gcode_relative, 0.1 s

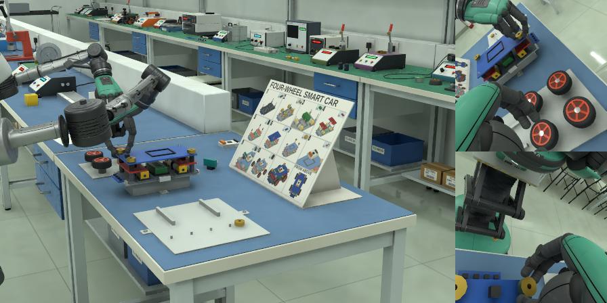R 524 -59 113, 0 0 -100, -88 48 0, 20, tips 15 29 124, 24 64 125, 7 64 126, -10 41 66, -21 40 59. L 568 233 137, 0 0 -100, 0 100 0, 31, tips 15 -23 124, 24 -70 125, 6 -70 125, -10 -40 66, -22 -39 60. Base. Camera 16 -1727 583, 43 86 -27, 89 -45 -1

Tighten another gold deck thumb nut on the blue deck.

T1 G91 G1 X0.0 Y0.0 Z0.0 A0.0 B0.0 C0.0 S5.3
T1 M100 (thumb) -0.1 5.5 -0.9
T1 M100 (index) -1.0 -2.9 0.0
T1 M100 (middle) 0.0 -2.4 -0.7
T1 M100 (little) -0.2 0.0 -1.0
T2 G91 G1 X0.0 Y0.0 Z0.0 A0.0 B0.0 C0.0 S31.2
